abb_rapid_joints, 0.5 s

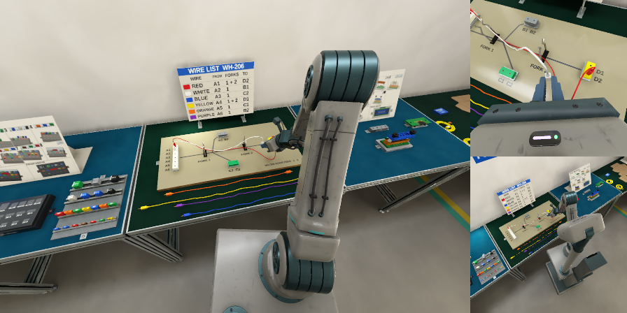R joints 4 32 -8 123 96 36 -138, 574 20 982, 48 44 -76, 65 -76 -2, 11. Torso joints 599. Base. Camera -1 152 1605, 62 2 -78, 3 -100 0
MoveAbsJ [3.7,32.0,-8.4,123.4,95.6,35.5,-137.7], vmax, fine, tool0;
g_MoveTo 10.8;
Set_torso [599.3];
Set_base [0.0,0.0,0.0];

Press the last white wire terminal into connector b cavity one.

MoveAbsJ [-8.9,29.6,-9.7,112.7,70.3,31.4,-93.6], vmax, fine, tool0;
g_MoveTo 5.9;
